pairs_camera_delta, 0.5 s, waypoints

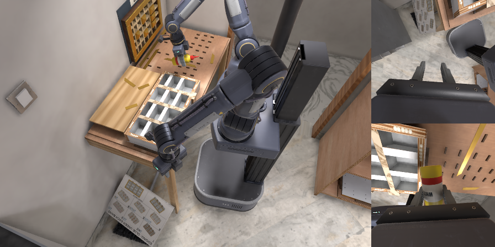R -7 -335 1316, 25 57 78, 13 -82 55, 43. L -49 167 888, 2 56 83, 72 -58 37, 40. Base. Camera 1879, -2 -56 -83

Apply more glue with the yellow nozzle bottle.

R: position x=+20 y=-19 z=+14 rotation rx=-4.2 ry=+22.1 rz=+9.5 grip=-8 | L: position x=+0 y=+0 z=+0 | base forward=+0 left=+0 turn_left=+0.0
